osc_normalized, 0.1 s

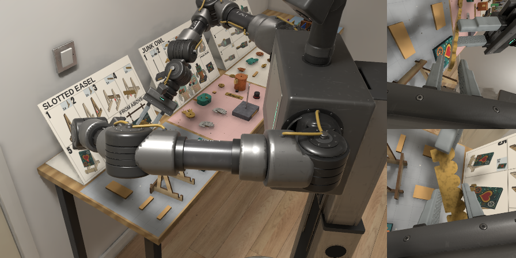R 512 -169 1008, 47 54 -70, 86 -13 49, 34. L 525 -97 1020, -51 -71 -50, -51 -22 83, 24. Base. Camera 276 853 1791, 6 -79 -61, -100 -9 3

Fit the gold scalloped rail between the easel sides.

[0.000, 0.000, 0.000, 0.000, 0.000, 0.000, 0.99, 0.000, 0.000, 0.000, 0.000, 0.000, 0.000, 1.00, 0.000, 0.000, 0.000]
